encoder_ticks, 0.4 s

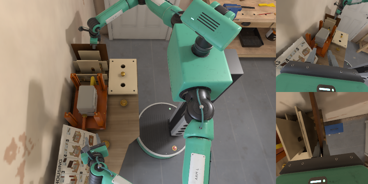R joints 69 61 -85 95 -107 69 36, 615 -406 196, 17 0 -99, -1 -100 0, 8. L joints 80 79 -91 110 -43 44 -69, 546 303 367, 27 -80 -53, -95 -31 0, 40. Torso joints 861. Base. Camera 372 506 1283, -6 -44 -90, -100 3 5
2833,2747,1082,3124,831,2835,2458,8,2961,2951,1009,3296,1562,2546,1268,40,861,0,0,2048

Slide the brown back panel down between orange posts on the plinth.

2893,2776,1120,3177,868,2929,2455,0,2961,2951,1009,3295,1563,2546,1268,40,861,0,0,2048
